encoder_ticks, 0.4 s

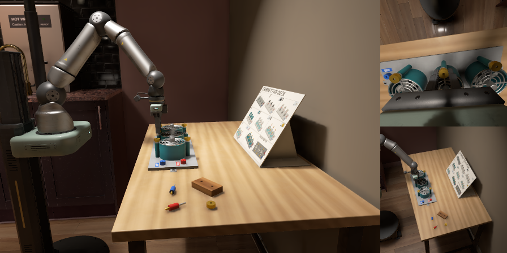R joints -28 33 -39 116 32 42 152, 494 -30 95, 0 0 -100, 4 100 0, 23. Torso joints 533. Camera 559 -1179 374, 7 97 -23, 100 -7 -2
1731,2426,1602,3365,2407,2523,3772,23,533

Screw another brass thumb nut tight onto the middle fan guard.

1661,2465,1508,3364,2491,2554,3948,34,533
